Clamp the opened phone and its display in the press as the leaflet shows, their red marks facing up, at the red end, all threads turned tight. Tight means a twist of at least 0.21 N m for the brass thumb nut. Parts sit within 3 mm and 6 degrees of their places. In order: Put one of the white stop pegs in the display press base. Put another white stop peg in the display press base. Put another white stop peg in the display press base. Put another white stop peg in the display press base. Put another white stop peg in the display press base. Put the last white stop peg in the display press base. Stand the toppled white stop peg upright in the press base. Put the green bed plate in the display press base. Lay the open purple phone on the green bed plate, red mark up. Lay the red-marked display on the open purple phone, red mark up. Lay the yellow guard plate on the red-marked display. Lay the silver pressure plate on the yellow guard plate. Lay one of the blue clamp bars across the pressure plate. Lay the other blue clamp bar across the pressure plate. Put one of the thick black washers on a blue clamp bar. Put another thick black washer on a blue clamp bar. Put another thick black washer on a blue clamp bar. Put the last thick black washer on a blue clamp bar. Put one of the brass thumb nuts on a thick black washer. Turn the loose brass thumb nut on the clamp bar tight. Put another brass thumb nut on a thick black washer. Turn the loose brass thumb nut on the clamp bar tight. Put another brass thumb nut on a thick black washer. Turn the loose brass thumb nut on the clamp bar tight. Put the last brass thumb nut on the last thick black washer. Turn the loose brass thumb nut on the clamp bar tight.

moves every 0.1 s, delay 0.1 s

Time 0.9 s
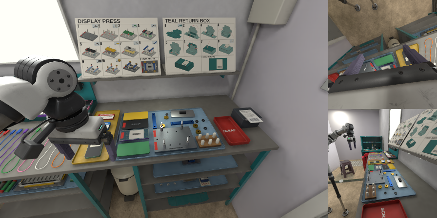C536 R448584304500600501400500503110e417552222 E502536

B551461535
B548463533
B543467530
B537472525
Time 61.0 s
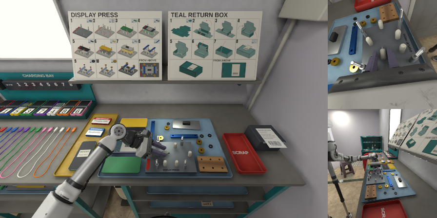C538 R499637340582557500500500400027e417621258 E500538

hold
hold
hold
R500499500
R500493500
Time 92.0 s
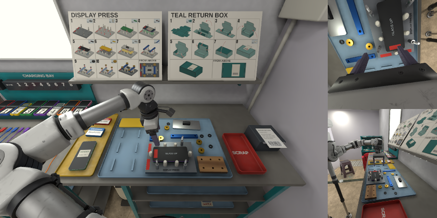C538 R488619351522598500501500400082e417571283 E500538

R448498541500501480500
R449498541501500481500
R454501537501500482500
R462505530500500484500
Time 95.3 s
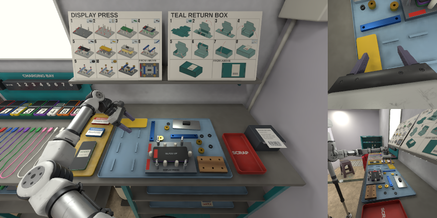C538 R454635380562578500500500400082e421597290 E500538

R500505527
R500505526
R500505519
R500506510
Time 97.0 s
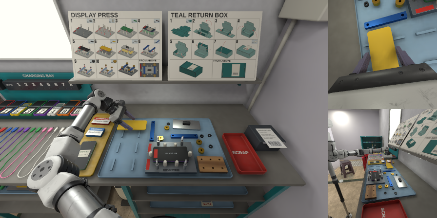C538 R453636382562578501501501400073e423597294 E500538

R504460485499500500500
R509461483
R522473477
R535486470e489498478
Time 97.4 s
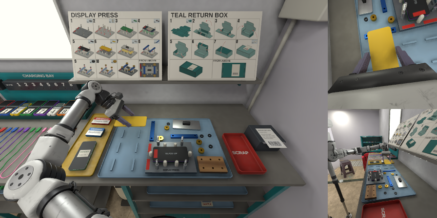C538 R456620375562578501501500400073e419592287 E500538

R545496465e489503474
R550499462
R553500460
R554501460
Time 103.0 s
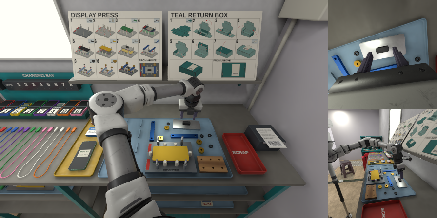C538 R531629390501597523600501492056e458563324 E500538

R499518501499500500500
R499522501498500500500
R499520501
R499517500
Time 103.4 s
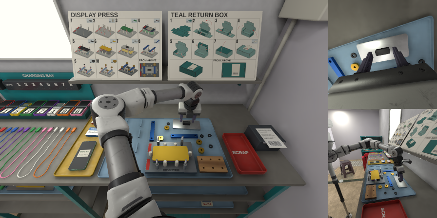C538 R531635391501598521600501492056e458566325 E500538

R500513499500500500478
R500507500
hold
hold
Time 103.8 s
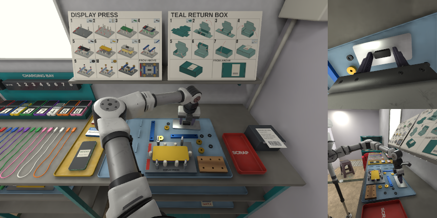C538 R530640391501598521600501492055e458568325 E500538

R500500500
hold
R500499500
R500494500
R500487498
R500480491
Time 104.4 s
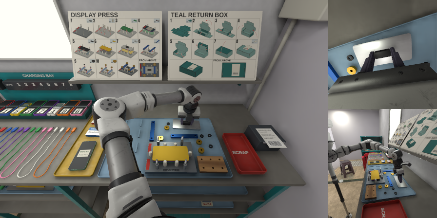C538 R530640390501598521600501492044e458568325 E500538

R500474482
R500466471
R498460463
R494462458
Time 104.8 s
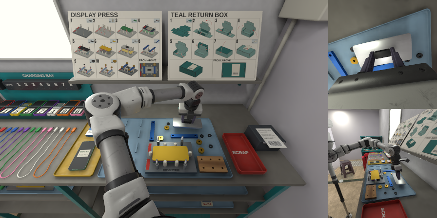C538 R530629384501598521600501493044e455562322 E500538

R488470456499499500500e477483478
R478482454499498500500e467502476
R468492452500497500500e461508470
R462498450500496500500
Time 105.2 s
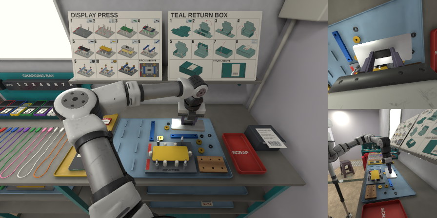C538 R526617366501598521600501494044e445555313 E500538

R462500450500496500500
R466503455499497500500
R471507462499497500500
R480516474
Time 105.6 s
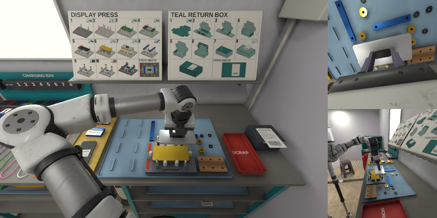C538 R511617346500598522600500499044e429556296 E500538

R488523484
R495522493
R499515497
hold
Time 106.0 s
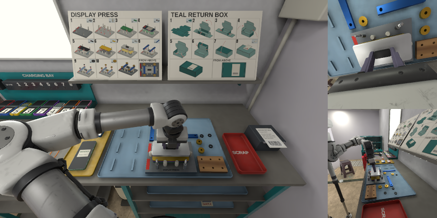C538 R505625338499598521600501500044e423559289 E500538

R500501500
hold
hold
R500500500
R501502500
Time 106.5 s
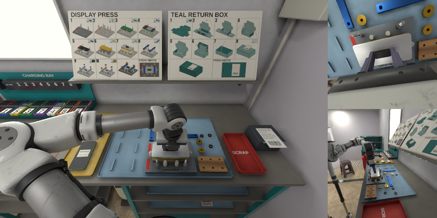C538 R505627338499598521600500500044e423560290 E500538

R501504500
R501505500
R500504500
R500504500
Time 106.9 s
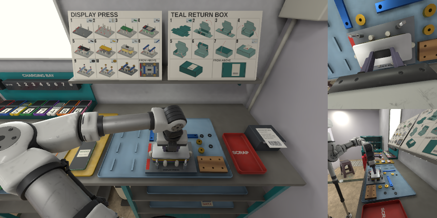C538 R505629338500598521600500500044e423561290 E500538

R500504500
R500504500
R500503500
R500502500
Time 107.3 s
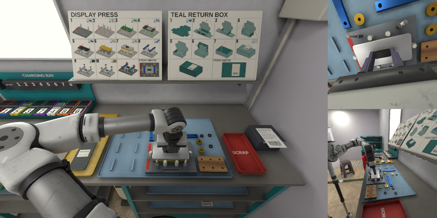C538 R505631338500598521600500500044e423562291 E500538

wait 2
R500501500500500500510
R500499500500500500508
R500492500
R499482501
R495473506
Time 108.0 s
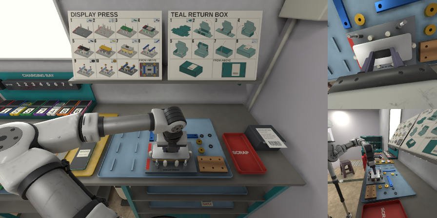C538 R505629338500598521600500500049e423561291 E500538

R489471513498500500500
R479480528496500500500
R468492541493500500482
R461499549492500500500
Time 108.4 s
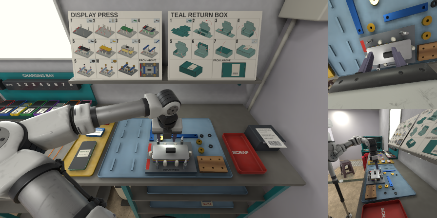C538 R499619347500598517600500500045e423558288 E500538

R460501551492500500500
R467507548494500500500
R476515543496500500500
R486524537
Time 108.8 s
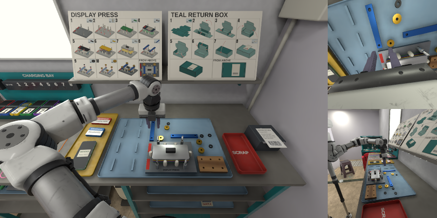C538 R484621366500600506600500500034e425562293 E500538

R495528532
R500524523
R501516515
R500508507
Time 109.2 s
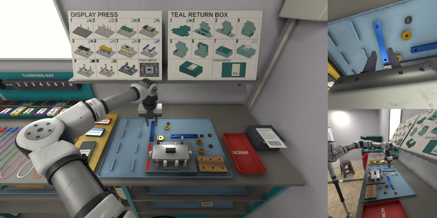C538 R481631378500600505600500500034e429568301 E500538

hold
hold
hold
R500507499
R499515499
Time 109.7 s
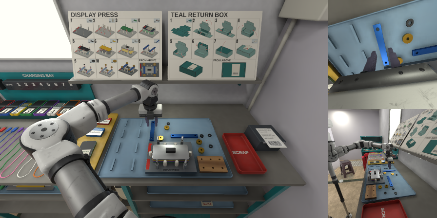C538 R481632379500600506600500500034e429569302 E500538

R499520499
R500519499e499513502
R500516499
R500512500
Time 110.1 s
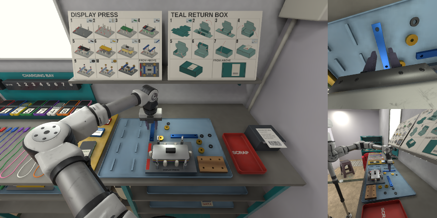C538 R481639379500600506600500500034e429573302 E500538

hold
R500502500
R500500500
R500500500500500500478
hold
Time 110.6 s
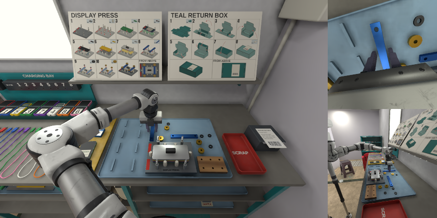C538 R481643378500600506600500500034e428576302 E500538

hold
hold
hold
hold
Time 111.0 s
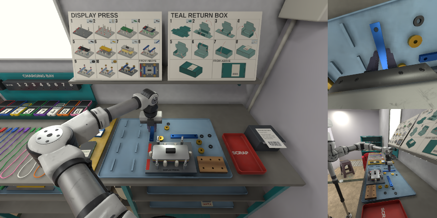C538 R481643378499600506600501500021e429576302 E500538

R500496500
R500490500
R500481496
R499472488
R500464479
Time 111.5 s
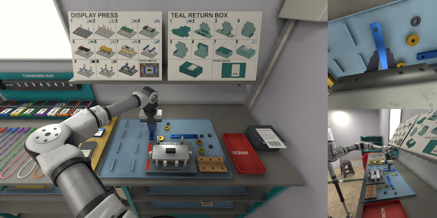C538 R481639378500600506600500500021e428573302 E500538

R501457472
R504461465
R509473457
R513487450
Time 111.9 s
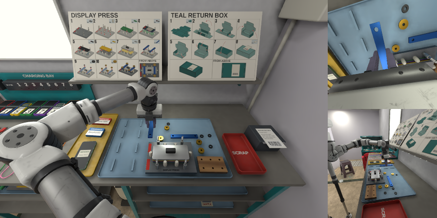C538 R482623367500600506600500500021e425564294 E500538

R516495446499500500500
R516499450
R514501458e494499485
R510503470499500500500
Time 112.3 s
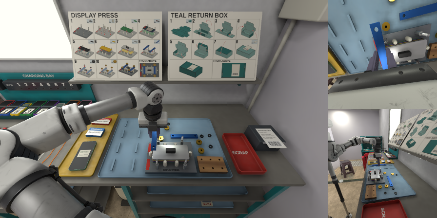C538 R488619347499600506600501500021e420560284 E500538

R506505483
R502505493
R501503497
hold
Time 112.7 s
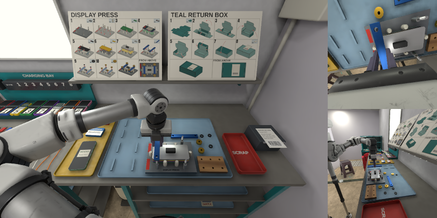C538 R491621338499600506600501500021e419560281 E500538

hold
hold
R500501501
R499503500
R499505500
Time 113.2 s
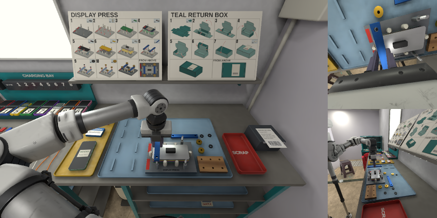C538 R491621338499600506600501500021e419560281 E500538

R500506499
R500506500
R500505500
R500505500
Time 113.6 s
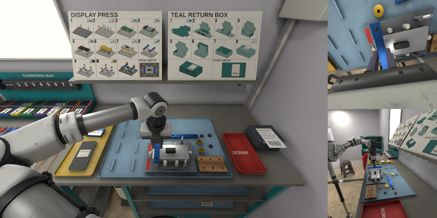C538 R491624338499600506600501500021e418561281 E500538

R500505500
R500505500
R500505500
R500506500
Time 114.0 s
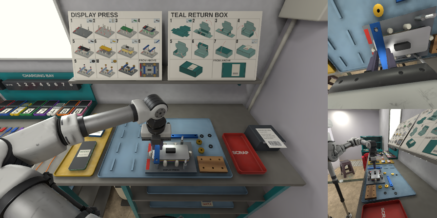C538 R491626338499600506600501500021e418562281 E500538

R500506500
R500505500
R500505500
R500505500
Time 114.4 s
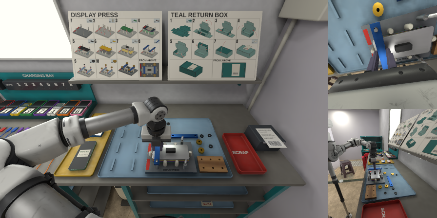C538 R491628338499600506600501500021e418563282 E500538

R500505500
R500508500
R500510500
R500500500
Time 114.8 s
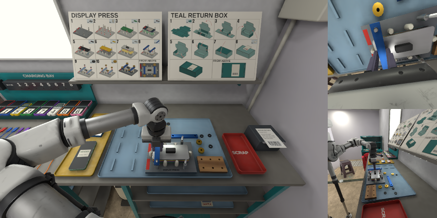C538 R491629338499600506600501500022e418564282 E500538

hold
hold
hold
hold
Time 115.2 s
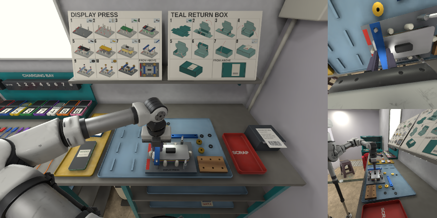C538 R491628338499600506600501500021e418563282 E500538

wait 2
R501500499
R501501499501500499500
R501503499
R500504500
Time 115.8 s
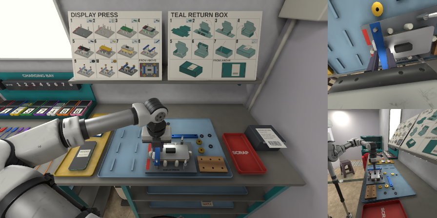C538 R491629338500600506600500500021e418564281 E500538

R500504500
R500504500
R500504500
R500504500
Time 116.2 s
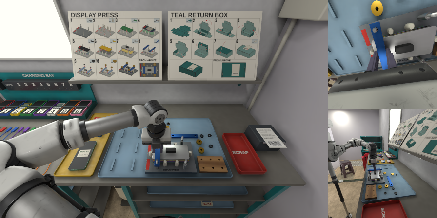C538 R491631337500600506600500500021e418565281 E500538

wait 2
R500500500500500500510
R500499500500500500509
R500491500
R501482501
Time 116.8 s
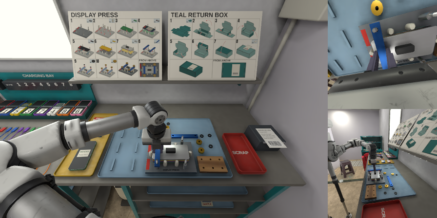C538 R491631338500600506600500500021e418565281 E500538

R505474505500501500500
R511472509500505500504
R516479514499519500500
R520490518499533501500
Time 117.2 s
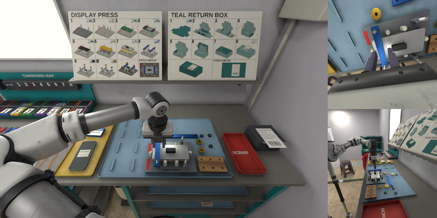C538 R493622339500600507600500497030e420561283 E500538

R527497524499543501500
R533500529499547502500
R536500532499549502500
R536500533499549502500
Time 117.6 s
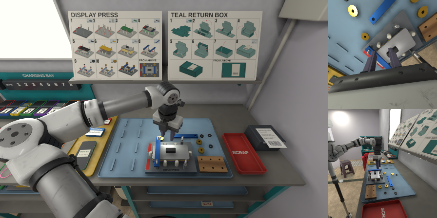C538 R504619349501600504583501445035e428563298 E500538

R535500532499548501500
R533501530500546501500
R526504523500540501500
R519508516500532501500
